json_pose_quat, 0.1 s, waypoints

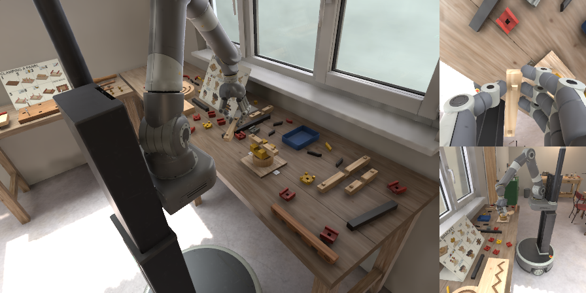R 472 176 172, -6 -9 -99, 52 -85 5, 18, tips 0 -20 175, 30 21 178, 0 21 177, -30 21 178. Base. Camera -184 -590 754, 47 66 -58, 76 -64 -11
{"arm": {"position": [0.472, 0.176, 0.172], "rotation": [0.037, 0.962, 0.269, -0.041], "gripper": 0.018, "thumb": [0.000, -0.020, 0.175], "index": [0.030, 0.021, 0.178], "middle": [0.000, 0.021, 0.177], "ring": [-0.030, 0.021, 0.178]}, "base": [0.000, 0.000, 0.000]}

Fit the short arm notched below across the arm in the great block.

{"arm": {"position": [0.510, 0.081, 0.184], "rotation": [0.034, 0.995, 0.082, -0.045], "gripper": 0.004, "thumb": [0.000, -0.001, 0.166], "index": [0.030, 0.008, 0.174], "middle": [0.000, 0.010, 0.173], "ring": [-0.030, 0.009, 0.174]}, "base": [0.000, 0.000, -0.001]}
